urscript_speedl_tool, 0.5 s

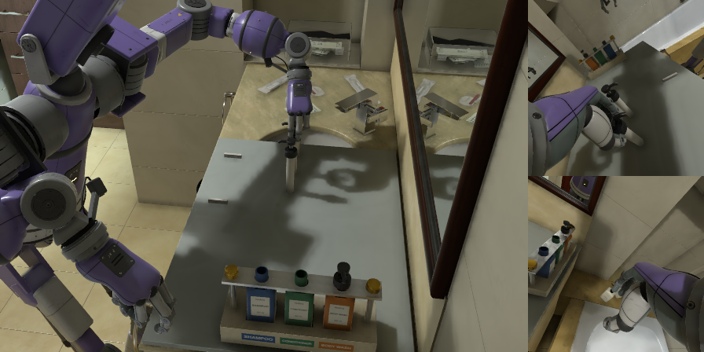R -182 645 516, 0 100 1, 91 1 -42, 50, tips 15 14 124, 24 79 125, 6 79 125, -10 40 66. L 78 775 1221, 0 100 1, -3 -1 100, 27, tips 15 -26 125, 24 -68 126, 6 -69 126, -10 -40 66. Base. Camera 921, 0 60 80, 100 0 0

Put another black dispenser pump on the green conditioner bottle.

speedl(in_tool([0.000, 0.000, 0.000, 0.00, 0.00, 0.00]), a=5) # right
rq_move(122) # right
set_thumb([0.000, 0.000, 0.000]) # right
set_index([0.000, 0.000, 0.000]) # right
set_middle([0.000, 0.000, 0.000]) # right
set_ring([0.000, 0.000, 0.000]) # right
speedl(in_tool([-0.001, 0.001, -0.110, 0.00, 0.00, 0.00]), a=5) # left
rq_move(230) # left
set_thumb([0.001, -0.027, -0.006]) # left
set_index([-0.001, 0.012, -0.005]) # left
set_middle([-0.002, 0.012, -0.005]) # left
set_ring([0.000, 0.000, -0.008]) # left
set_base([0.000, 0.000, 0.000])
